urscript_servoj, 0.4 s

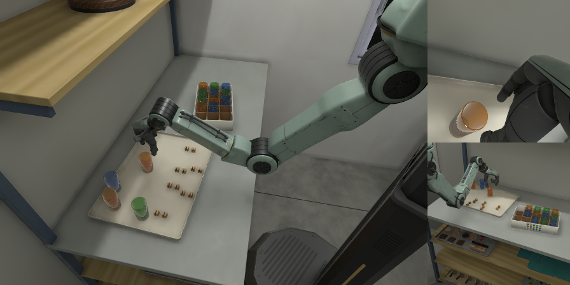R joints -36 32 89 -23 -89 32, 665 338 116, 2 -1 -100, 100 -5 2, 36, tips 20 18 149, 20 94 150, 8 52 89, -13 48 79. Torso joints 632. Base. Camera -2 673 817, 50 -52 -69, -72 -70 1
servoj([-0.6205, 0.5589, 1.5476, -0.3981, -1.5561, 0.5562])
rq_move(176)
set_thumb([0.020, 0.018, 0.149])
set_index([0.020, 0.094, 0.150])
set_middle([0.008, 0.052, 0.089])
set_ring([-0.013, 0.048, 0.079])
set_torso([0.632])
set_base([0.000, 0.000, 0.0000])

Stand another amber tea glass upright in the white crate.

servoj([-0.6562, 0.5827, 1.4985, -0.4137, -1.5412, 0.5967])
set_thumb([0.019, 0.018, 0.149])
set_ring([-0.013, 0.049, 0.079])
set_base([0.000, 0.000, 0.0002])
